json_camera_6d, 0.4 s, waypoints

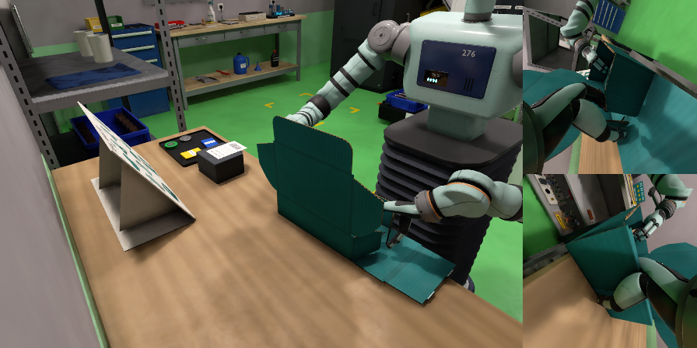R 104 74 912, -28 93 24, 61 36 -70, 14, tips 12 23 104, 18 49 104, 4 50 104. L 268 141 730, -35 87 35, 68 50 -54, 41, tips 12 -12 105, 17 -66 105, 3 -66 105. Base. Camera 1355, -4 -85 -52
{"right": {"position": [0.104, 0.074, 0.912], "rotation": [0.742, 0.050, 0.669, 0.610, 0.363, -0.704], "gripper": 0.014, "thumb": [0.012, 0.023, 0.104], "index": [0.018, 0.049, 0.104], "middle": [0.004, 0.050, 0.104]}, "left": {"position": [0.268, 0.141, 0.730], "rotation": [0.646, -0.044, 0.762, 0.676, 0.496, -0.545], "gripper": 0.041, "thumb": [0.012, -0.012, 0.105], "index": [0.017, -0.066, 0.105], "middle": [0.003, -0.066, 0.105]}, "base": [0.000, 0.000, 0.000]}

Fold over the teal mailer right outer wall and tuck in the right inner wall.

{"right": {"position": [0.103, 0.082, 0.918], "rotation": [0.734, 0.066, 0.676, 0.615, 0.360, -0.702], "gripper": 0.015, "thumb": [0.012, 0.025, 0.104], "index": [0.018, 0.054, 0.106], "middle": [0.004, 0.050, 0.104]}, "left": {"position": [0.277, 0.121, 0.761], "rotation": [0.690, -0.229, 0.687, 0.692, 0.486, -0.533], "gripper": 0.042, "thumb": [0.012, -0.012, 0.104], "index": [0.017, -0.066, 0.105], "middle": [0.003, -0.066, 0.105]}, "base": [0.000, 0.000, 0.000]}
